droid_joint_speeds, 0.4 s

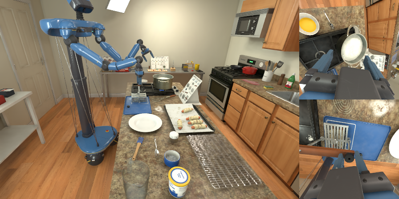R joints -17 49 59 0 -108 -25, 664 -35 1135, 0 0 -100, 68 -74 0, 35. L joints 23 36 110 0 -114 69, 607 439 1292, 49 21 -85, 87 -3 50, 94. Torso joints 843. Base. Camera 1213 -1338 1601, -29 86 -42, 94 33 2

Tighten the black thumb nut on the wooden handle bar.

[0.00, -0.01, 0.01, 0.00, 0.00, -0.66, 0.62, 0.00, 0.00, 0.00, 0.00, 0.00, 0.00, 0.00, 0.000, 0.000, 0.000, 0.000]
